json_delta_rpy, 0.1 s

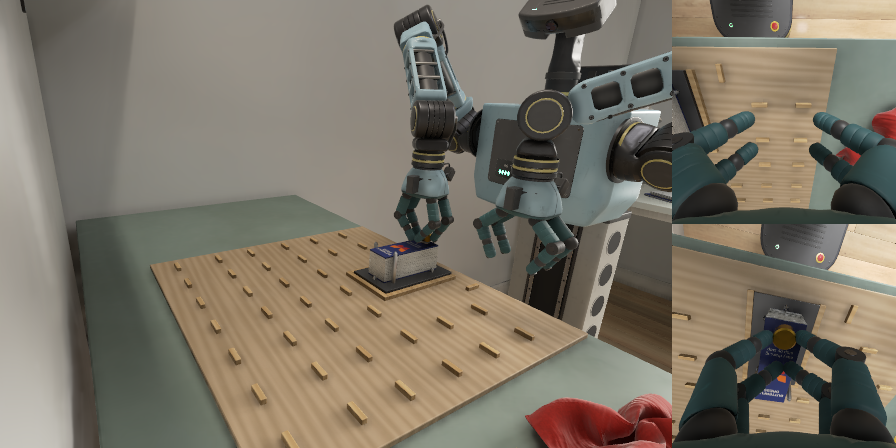R 380 -33 94, 0 0 -100, -22 98 0, 21, tips 19 -18 131, 19 19 131, -19 7 127, -19 -8 128. L 380 178 115, 0 0 -100, -1 100 0, 54, tips 19 35 118, 19 -35 118, -19 -35 118, -19 35 118. Base. Camera 928 516 357, -51 -80 -31, -85 53 3

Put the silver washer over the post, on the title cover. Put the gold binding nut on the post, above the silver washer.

{"right": {"position": {"x": -1.0, "y": 3.0, "z": 0.0}, "rotation": {"roll": 0.0, "pitch": 0.1, "yaw": 9.1}, "grip": 0.24, "thumb": {"thumb_x": 0.0, "thumb_y": -2.3, "thumb_z": 0.2}, "index": {"index_x": 0.0, "index_y": 2.6, "index_z": 0.1}, "middle": {"middle_x": 0.0, "middle_y": 2.6, "middle_z": 0.5}, "ring": {"ring_x": 0.0, "ring_y": -2.6, "ring_z": 0.5}}}
